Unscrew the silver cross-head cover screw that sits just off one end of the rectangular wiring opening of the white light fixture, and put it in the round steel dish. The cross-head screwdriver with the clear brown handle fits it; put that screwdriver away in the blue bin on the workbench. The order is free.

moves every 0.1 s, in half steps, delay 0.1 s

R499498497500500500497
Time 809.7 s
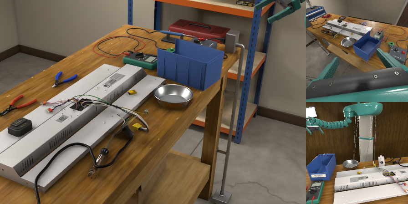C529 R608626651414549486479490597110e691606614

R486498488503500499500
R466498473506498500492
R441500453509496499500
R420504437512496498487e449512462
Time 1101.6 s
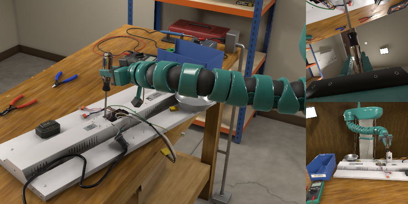C529 R467645557428527563434497425025e568632507

R489510500501472492500
R491510501500474494500
R493510501500474494500
R493510501500474494500
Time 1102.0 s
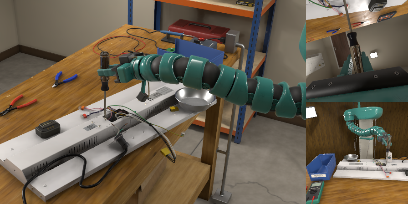C529 R465645557418531548449499414025e570637515

R493510501501476496500
R496510500501478496500
R498510499501478496500
R498510499501480498500
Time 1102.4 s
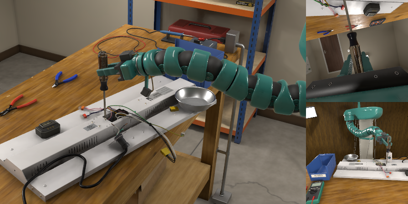C529 R463645558412533534464500407025e572639524

R498510499501480498500
R498510499501482498500
R500510500501482498500e511492543
R501510498503482499500
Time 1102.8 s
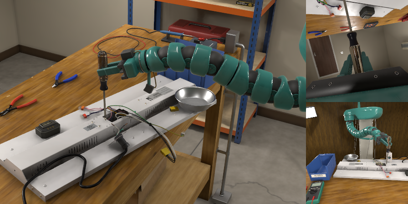C529 R463645558408533522477499403025e574639532

R501510498503482499500
R501510496503482499500
R503510497503482499500
R504510495503480499500
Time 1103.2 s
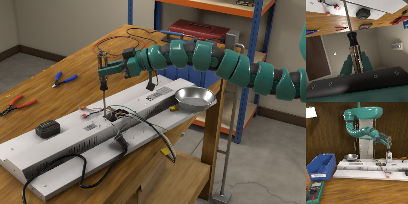C529 R463645557406532510489499401025e577637540

R503510497501482498500
R504510495501482496500
R506510496503482497500
R506510496503480497500
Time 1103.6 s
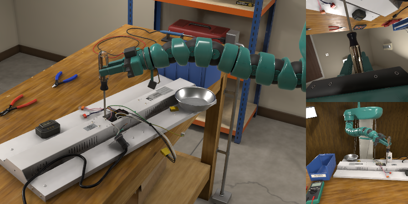C529 R464645557405530498502499400025e579633548

R508510497503480499500
R509510493504478500500
R509510493504478501500
R512510492506476502500
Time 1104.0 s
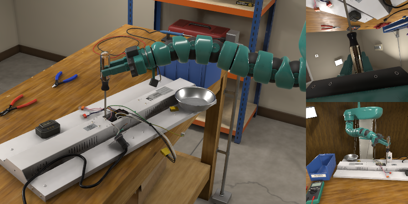C529 R465645556405528484516500401025e580634553

R514510493506474502500
R512512492506476502500
R511510494506482502500
R506510496504488500500
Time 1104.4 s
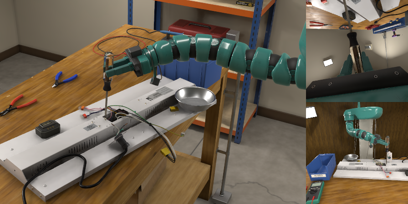C529 R467645555408523470532504405025e580633558

hold
hold
hold
R505508498
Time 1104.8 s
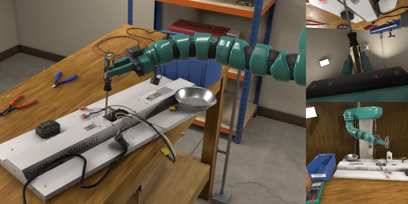C529 R468645555409523466536505407025e579631559

R508504501
R508496501
R502490501502502494500
R490488498499516493500
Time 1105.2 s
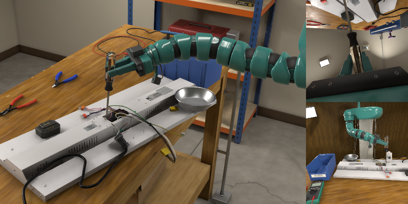C529 R469645556409524467535505407025e580633560

R479492498496532490500
R479494498497542490500
R485496500497546492500e485532425
R490498504498548495500
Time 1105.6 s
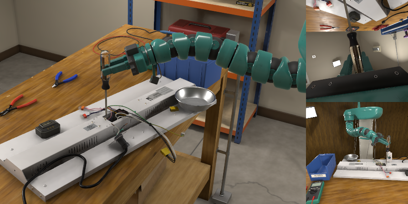C529 R465643556406531487514501401025e579633553

R491502505498550495500
R498500506499556497500
R502498505503560499500e477502398
R508498501503560503500
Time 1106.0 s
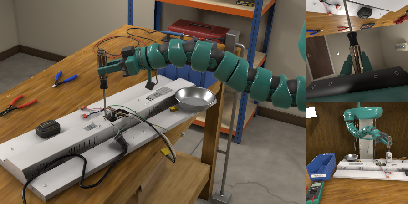C529 R463644557408534521477500403025e575638534

R513498499501558507500e479490403
R520498497503560510500e479478403
R525496497502554512500
R526494495501546513500
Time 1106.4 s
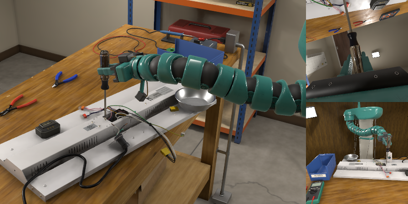C529 R465644558423529557440499420025e570636514

R521498496501530509500
hold
hold
R504500501
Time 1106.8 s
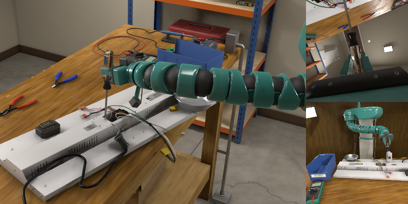C529 R468643557433525570427496432025e567629504

R503498499
R503498499501500503500
R503502499
R503508499
R503510497
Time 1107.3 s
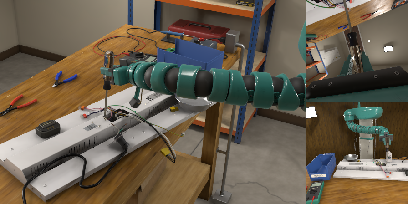C529 R468644557433524570427495432025e567630505

R501512498500498500500
R498510499499492497500
R494510500499486493500
R491510501499480491500
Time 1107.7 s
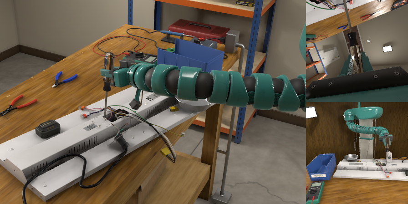C529 R468645557431524568429496430025e567632505

R488510502499476491500
R488510502499472491500
R491510501501472492500
R491510501501472492500
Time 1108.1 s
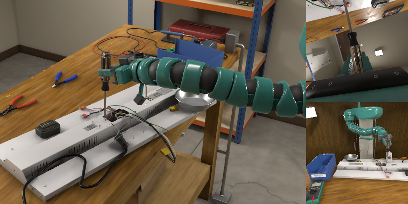C529 R465645557422529556441498419025e569636512

R493510501500474494500
R495510502500476494500
R496510500501476496500
R497510501501478496500
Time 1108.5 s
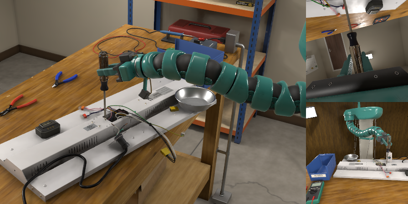C529 R464645558414532541457499410025e572639522

R497510501501480496500
R498510499501480496500
R500510500501482496500
R500510500501482498500
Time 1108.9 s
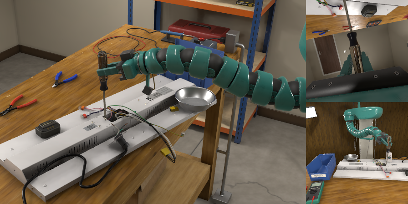C529 R463645557410533527471499404025e574639530

R500510500503482499500
R501510498503482499500
R501510498503482499500
R503510499501482498500
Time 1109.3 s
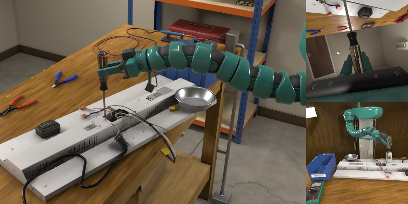C529 R463645557407532516483499401025e576638537

R503510497503482499500
R504510495503482497500e511476537
R503510497503482497500e507474537
R505510498503480497500e507478535
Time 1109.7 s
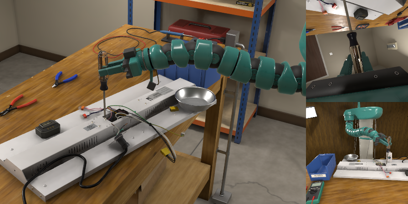C529 R463645557405530504495499400025e579634545

R507510499503480497500e505490530
R510510497503482499500e501508524
R509510495503480499500
R509510495504478500500
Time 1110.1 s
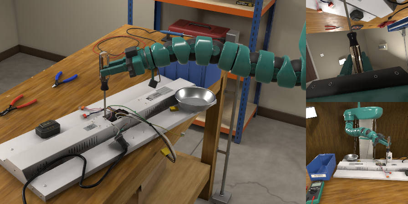C529 R464645557405529492509499400025e580633551

R509510493506476502500
R512510492506476502500
R512512492506476502500
R511512494506478502500
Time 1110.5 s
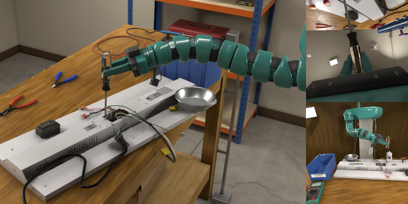C529 R466645556406525477525502403025e580634556

R510510496506484502500
hold
hold
hold
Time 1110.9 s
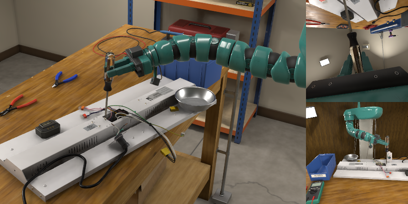C529 R468645555408522467535505407025e580632559

R504506501
R507504503
R507496503
R502490501501502496500
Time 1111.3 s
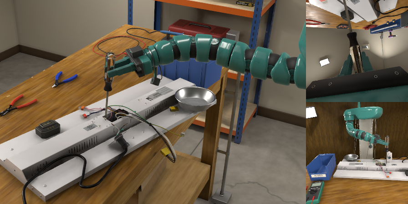C529 R468645555408522467535505407025e580634559

R489488500499516493500
R478492500496530490500
R479494498496540490500
R486498503497546490500
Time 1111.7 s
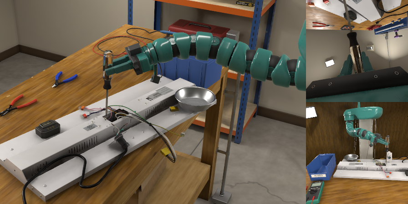C529 R466643556407527476525502403025e579633555

R488498504499548493500
R491498507500552496500
R496500505499556497500e479514403
R503498503500560500500
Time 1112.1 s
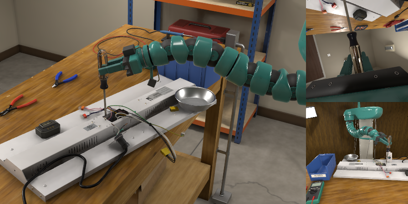C529 R463644557406533507493500400025e576638539

R508498501502560505500e478500400
R515496500503560508500e478492400
R520496497502558512500e476480400
R525496497502554512500e477464407
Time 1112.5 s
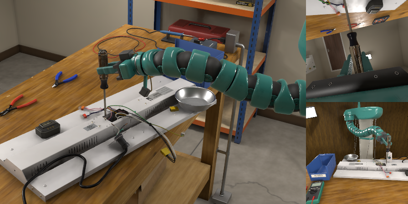C529 R464644558416531545453500412025e571638519

R526496495501546513500e477456428
R521496496501530509500e486466460
hold
R506498502500504500500
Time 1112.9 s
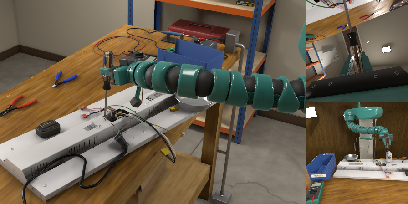C529 R468643557432524569428496431025e567631505

R503500499
hold
hold
R503502499
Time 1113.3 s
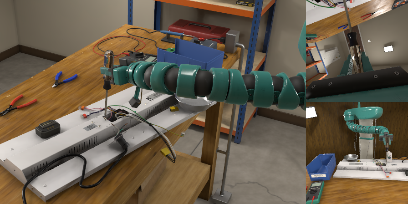C529 R468643557433524570427496432025e566629505

R503504499501500503500
R503510497
R503512497500498500500
R500510500499494497500
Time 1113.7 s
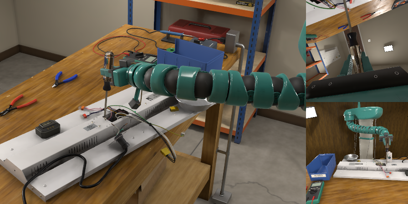C529 R468645557433524570427495432025e567631505

R496510500500488494500
R491510501499482491500
R490510503499476491500
R490510504499474491500
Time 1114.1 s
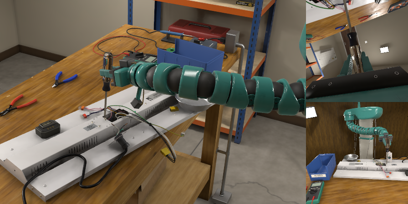C529 R467645557428525565433497426025e568635507

R490510503501472492500
R490510503501472492500
R492510503500474494500
R495510502500476494500e509508542
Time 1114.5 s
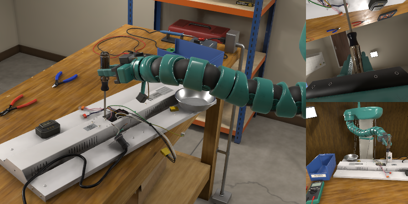C529 R465645557418530549448499414025e571639517

R496510500502476494500e508508538
R497510501501478496500
R497510501501480496500
R499510502501480496500
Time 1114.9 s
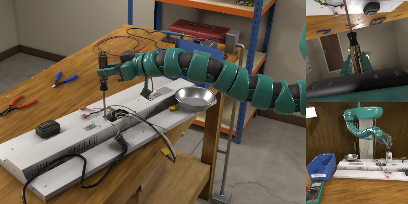C529 R464645557412532535463499407025e573640525

R499510502501480496500
R499510502501482496500
R500510500501482496500
R503510499501482498500
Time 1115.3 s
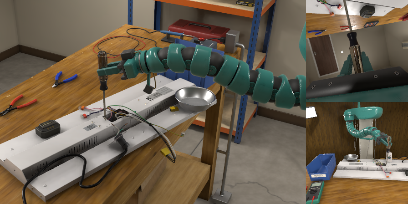C529 R463645557408532523476499403025e575639533

R503510499501482498500
R503510497501482498500
R503510497503482499500
R504508495503482497500
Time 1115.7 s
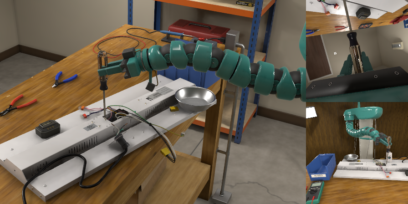C529 R463645557406531511488499401025e577636541

R503510497503482497500
R505510498501482496500
R507510499501482498500
R508510497503480499500
